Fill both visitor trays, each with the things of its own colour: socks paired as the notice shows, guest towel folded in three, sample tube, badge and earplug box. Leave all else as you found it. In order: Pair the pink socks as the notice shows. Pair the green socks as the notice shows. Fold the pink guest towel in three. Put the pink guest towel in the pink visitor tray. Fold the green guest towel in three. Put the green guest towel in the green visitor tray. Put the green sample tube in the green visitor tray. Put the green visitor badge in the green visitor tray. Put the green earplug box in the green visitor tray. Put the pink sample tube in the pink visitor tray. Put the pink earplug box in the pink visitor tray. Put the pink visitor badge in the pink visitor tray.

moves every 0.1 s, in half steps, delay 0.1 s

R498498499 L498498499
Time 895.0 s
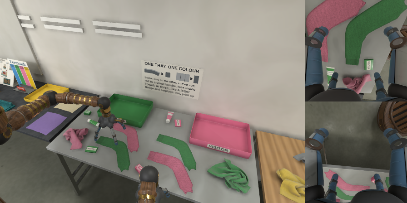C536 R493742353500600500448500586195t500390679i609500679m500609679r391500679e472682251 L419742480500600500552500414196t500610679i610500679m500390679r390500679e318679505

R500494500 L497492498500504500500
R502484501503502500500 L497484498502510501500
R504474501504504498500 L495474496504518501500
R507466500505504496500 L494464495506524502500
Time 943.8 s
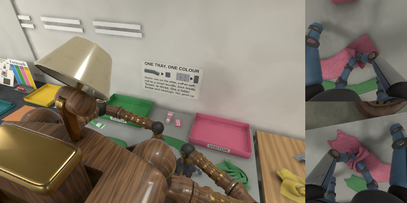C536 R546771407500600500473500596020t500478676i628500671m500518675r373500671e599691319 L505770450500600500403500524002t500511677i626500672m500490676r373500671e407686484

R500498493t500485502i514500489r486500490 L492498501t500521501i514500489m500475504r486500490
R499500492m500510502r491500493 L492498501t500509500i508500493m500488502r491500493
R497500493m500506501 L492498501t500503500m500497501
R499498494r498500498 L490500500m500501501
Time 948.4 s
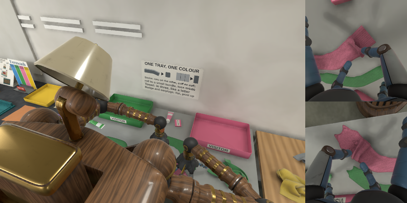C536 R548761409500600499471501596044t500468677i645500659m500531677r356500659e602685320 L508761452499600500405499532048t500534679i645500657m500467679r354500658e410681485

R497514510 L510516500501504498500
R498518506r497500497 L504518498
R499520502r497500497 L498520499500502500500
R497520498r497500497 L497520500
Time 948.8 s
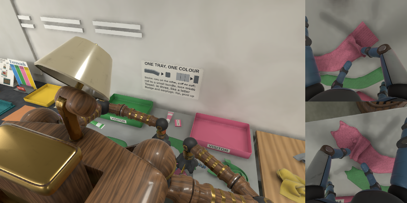C536 R548765411500600499471501596051t500464679i646500657m500535679r360500663e601687322 L511765452499600500406499535048t500534679i645500657m500467679r354500658e412683484

R497518498r497500497 L497518500e501504498
R497514500r497500497 L498514499
R498510499 L498510499
R498508499r495500496 L497508498
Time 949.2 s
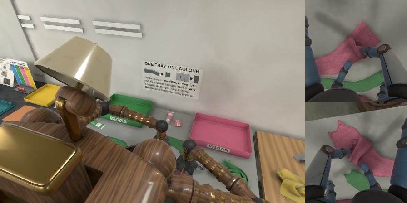C536 R548769411500600499471501596051t500464679i646500657m500535679r363500665e601689322 L511769452499600500406499535048t500534679i645500657m500467679r354500658e413684483

hold
R497498498500498500500
Rr495500496
R498498499r495500496
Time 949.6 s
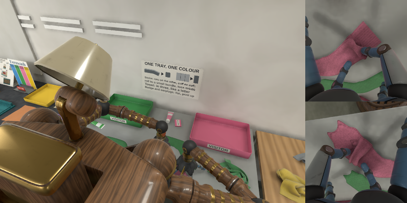C536 R548769411500600499470501595051t500464679i646500657m500535679r358500661e600690322 L510770452499600500406499535048t500534679i645500657m500467679r354500658e413685483

hold
R497500500
Rr498500498 L498500499
hold
hold
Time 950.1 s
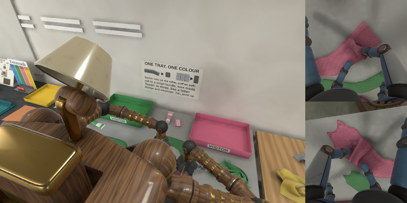C536 R548770411500600499470501595051t500464679i646500657m500535679r356500659e601690322 L510770452499600500406499535048t500534679i645500657m500467679r354500658e413685483

R498500499
hold
R498502499 L497500500
hold
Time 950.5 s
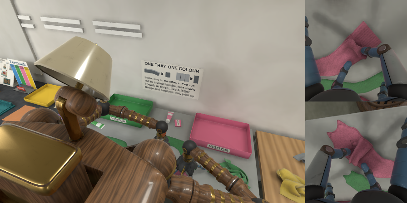C536 R548770411500600499470501595051t500464679i646500657m500535679r356500659e600690322 L511770452499600500406499535048t500534679i645500657m500467679r354500658e413685483

R497500498
R497500498
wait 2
L498500499
Rt500497500m501504500 Lt500502500m500497500
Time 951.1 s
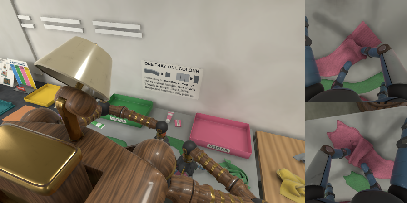C536 R548770411500600499470500595051t500464679i646500657m500535679r356500659e600690322 L510770452499600500406499535048t500534679i645500657m500467679r354500658e413685483

R500500497t500491500m501511500 L496498499t500508500m500492500
R499500494t500486500m501519500 L493498500t500513500m500486500
R500500493t500483501m500525500 L492500501t500517500m500483500
R500500493t500482500m500530499 L492500501t500514500m500485500
R499500494t500482500m500530498 L493500500
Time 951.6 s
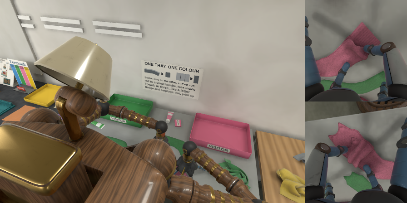C536 R548771410500600499470500595078t500451679i646500657m501550678r356500659e600690321 L510770452499600500406499535071t500546679i645500657m500455679r354500658e412685483

R499500494t500485500m500525498 L493500500m500494500
R500500493t500494500 L492500501
R500500493m500507500 L492498501
R499498492t500502500m499500501 L493498500
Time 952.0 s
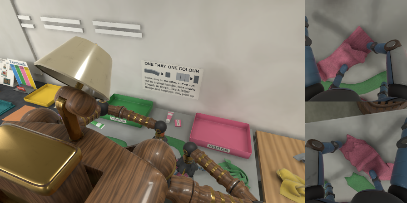C536 R549771409500600499470500595127t500433679i646500657m500579676r356500659e600690319 L508771453499600500406499535090t500555679i645500657m500446679r354500658e410685484

R499500492m499495502 L492500501
R500500493m499491502 L492500501
R499500494m500489502 L492500501m499500500
R500500493m500488501 L492500501
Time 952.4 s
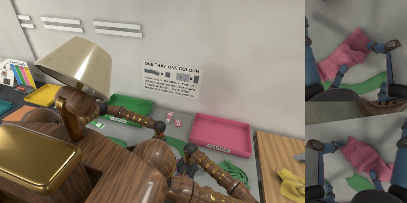C536 R549771408499600500470500595124t500435679i646500657m500579678r356500659e600689317 L507771453499600500406499535091t500555679i645500657m500445679r354500658e409686484

R500502493m500489501 L492500501
R500502493m500490501 L492500501
R500500493m500491501
R501500491 L496500499
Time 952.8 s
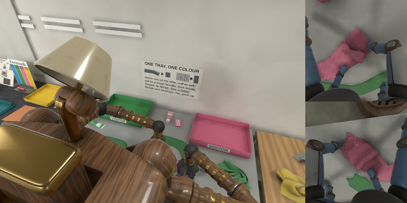C536 R549771407499600500470499595113t500435679i646500657m500568679r356500659e600689316 L506771454499600500406499535091t500555679i645500657m499445679r354500658e408686484

R500502493m501495500 Lm500501500
R500502493 L497500500
R500500493 Lm501501500
R500500493m500498500
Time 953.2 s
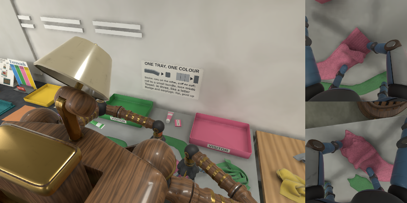C536 R550771405499600500470499595108t500435679i646500657m500563679r356500659e599689314 L505771454499600500406499535091t500555679i645500657m499445679r354500658e407686484

R500500493m500499500
hold
Rm500501500
hold
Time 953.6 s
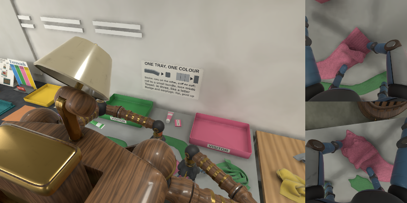C536 R550771404499600500470500595109t500435679i646500657m500563679r356500659e599688313 L505771454499600500406499535091t500555679i645500657m500445679r354500658e407686484

Lm500502500
Rm499501500
hold
Rm499502501 L498498499500500500500t500497500m500503500
L498492499t500495500m500505500
L497486498t500495500m500505500
R498500499m499502501 L497478498t500497499i500500501m500505499
L498472499t500489497i497500503m500517495r503500502
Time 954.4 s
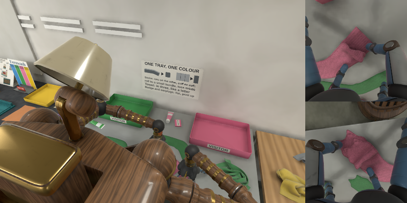C536 R550771404499600500470500595109t500435679i646500657m500564679r356500659e599688313 L505769454499600500406499535082t500550679i645500657m500449679r354500658e407685485

Rm499503501 L497468500501500498500t500497499i500500501m500504499r500500499
Rm499503500 L497470500501498498500t500492498i495500504m500511497r502500502
L498476499500488500500t500505502i502500498m500492503r497500497
L498484499500478500500r497500497
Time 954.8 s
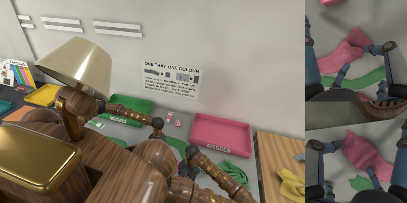C536 R550771404499600500470500595110t500435679i646500657m500564679r356500659e599688313 L505763454500600501406500535066t500544677i644500659m500458677r360500662e406683485

L496490499500472500500i503500497r495500496e500500500
L496492499500468500500r497500497e500502500
L496492499500468500500r497500497e498506499
L494494498500468500500r495500496e497510498
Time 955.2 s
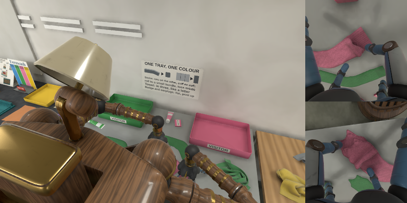C536 R550771404499600500470500595111t500435679i646500657m500565679r356500659e599688313 L505761454500600500401500515077t500548679i645500658m500452679r359500662e406683486

Rm500502501 L492496497500468500500r497500497
L492496497500468500500r493500494
L491496496500468500500r495500496
L491498496500468500500
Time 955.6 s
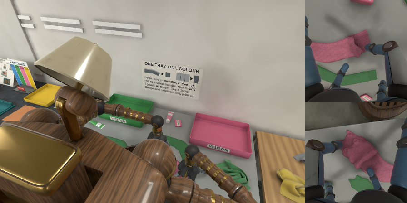C536 R550771404499600500470500595111t500435679i646500657m500565679r356500659e599688313 L504760454500600500401500489077t500548679i646500657m500452679r359500662e405685485

L492500497500468500500e494510498
L494500498500468500500e498504499
L494498498500468500500
L494498498501468498500
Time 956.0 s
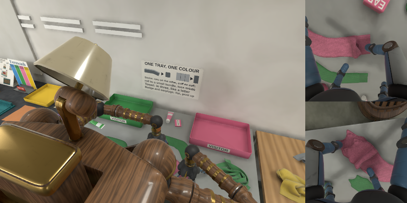C536 R550771404499600500470500595111t500435679i646500657m500565679r356500659e599688313 L503760453500600500407500464077t500548679i646500657m500452679r355500658e404687485

L494498498501468498500
L494498498500470500500
L492500497500470500500
L492500497500468500500
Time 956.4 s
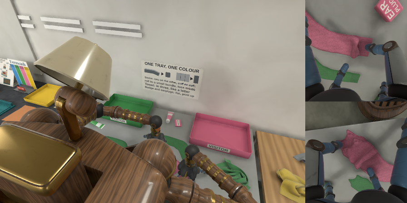C536 R550771404499600500470500595111t500435679i646500657m500565679r356500659e599688313 L502759453500600500418500442077t500548679i646500657m500452679r354500658e402690484

L494498498500468500500e498510496
L494498498500468500500
L494500498500472500500
Rm500502500 L494500498500478500500
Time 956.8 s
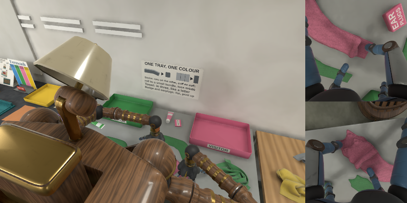C536 R550771404499600500470500595111t500435679i646500657m500565679r356500659e599688313 L501759453500600500435500424077t500548679i646500657m500452679r354500658e401693483

L497498498500484500500
L497498498500488500500
hold
L497498500501498498500
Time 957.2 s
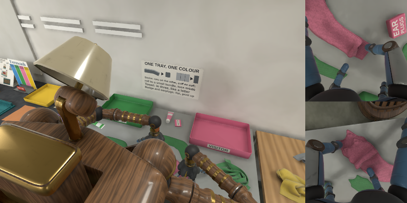C536 R550771404499600500470500595111t500435679i646500657m500565679r356500659e599688313 L500759453500600500447500415077t500548679i646500657m500452679r354500658e401696482

hold
L498500499500500500500
hold
L498504499
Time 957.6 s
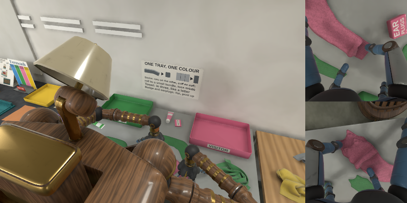C536 R550771404499600500470500595111t500435679i646500657m500565679r356500659e599688313 L500760453500600500448500415077t500548679i646500657m500452679r354500658e401696482

L497508500e502498501
L497516500e500502500
L497522500e500508497
L497524500
